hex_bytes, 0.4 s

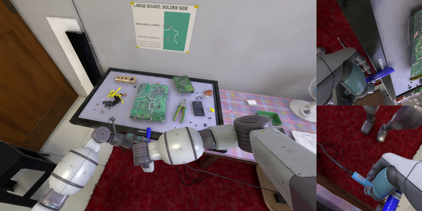R -40 801 243, 8 72 69, -10 69 -71, 13, tips 21 42 153, 29 75 154, 6 75 155. L -72 712 296, 100 -1 -3, -1 -100 -1, 28, tips 21 -36 152, 30 -87 154, 6 -82 155. Base. Head 0 52. Camera 1323, 0 78 62, 100 0 0

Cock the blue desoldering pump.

800800800800800800FFF800800800800800800800800800800800800800800800C267FA7EF80280082080780080D800800800800800800
